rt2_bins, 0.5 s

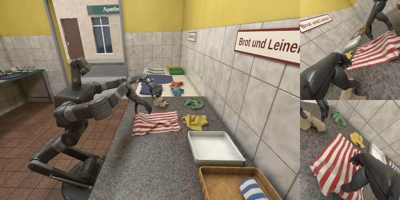R 524 -63 91, 2 0 -100, 100 1 2, 80, tips 15 -1 124, 21 94 126, 4 94 126, -12 95 122, -28 96 107. L 628 168 105, 20 -36 -91, -45 79 -41, 50, tips 15 -14 125, 21 -79 125, 4 -79 125, -13 -80 122, -28 -81 109. Base. Camera 564 -1005 604, 1 91 -41, 100 -3 -3

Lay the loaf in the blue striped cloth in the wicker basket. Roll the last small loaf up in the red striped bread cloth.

0 118 128 127 128 128 128 44 128 128 128 128 128 128 128 128 128 128 128 128 128 128 128 128 128 128 128 128 128 121 128 128 128 128 128 128 128 128 128 128 128 128 128 128 128 128 128 128
